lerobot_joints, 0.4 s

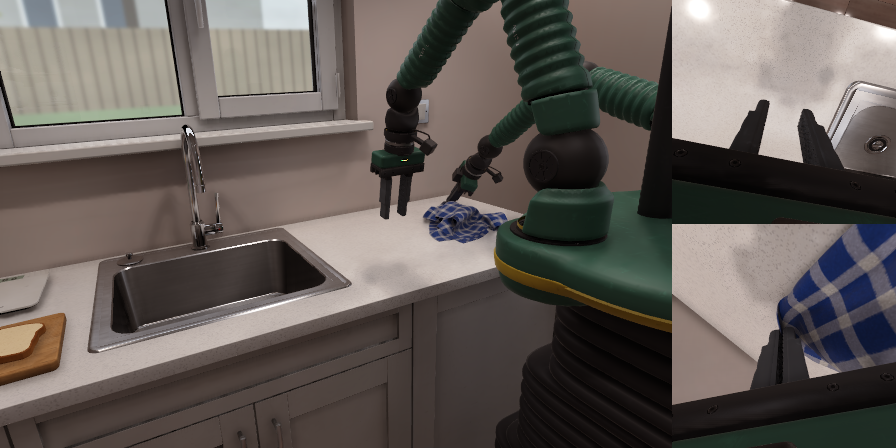R joints 6 64 9 67 -29 10 -36, 780 -209 948, 64 0 -77, -65 54 -54, 3. L joints 6 13 -1 123 3 35 -10, 451 241 1062, 17 0 -99, 0 100 0, 35. Torso joints 722. Base. Camera -354 761 1339, 87 -40 -30, -43 -90 -5
{"right_j1.pos": 6.4, "right_j2.pos": 64.0, "right_j3.pos": 9.2, "right_j4.pos": 67.5, "right_j5.pos": -28.6, "right_j6.pos": 10.2, "right_j7.pos": -36.3, "right_grip.pos": 2, "left_j1.pos": 6.1, "left_j2.pos": 12.8, "left_j3.pos": -1.3, "left_j4.pos": 122.6, "left_j5.pos": 2.9, "left_j6.pos": 34.9, "left_j7.pos": -9.6, "left_grip.pos": 32, "t1.pos": 721.8, "forward.pos": 0.0, "left.pos": 0.0, "turn_left.pos": 0.0}

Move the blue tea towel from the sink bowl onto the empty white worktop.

{"right_j1.pos": 6.2, "right_j2.pos": 63.8, "right_j3.pos": 8.8, "right_j4.pos": 68.0, "right_j5.pos": -28.6, "right_j6.pos": 9.3, "right_j7.pos": -36.0, "right_grip.pos": 32, "left_j1.pos": 6.1, "left_j2.pos": 12.8, "left_j3.pos": -1.3, "left_j4.pos": 122.6, "left_j5.pos": 2.9, "left_j6.pos": 34.8, "left_j7.pos": -9.6, "left_grip.pos": 32, "t1.pos": 721.8, "forward.pos": 0.0, "left.pos": -0.2, "turn_left.pos": 0.0}
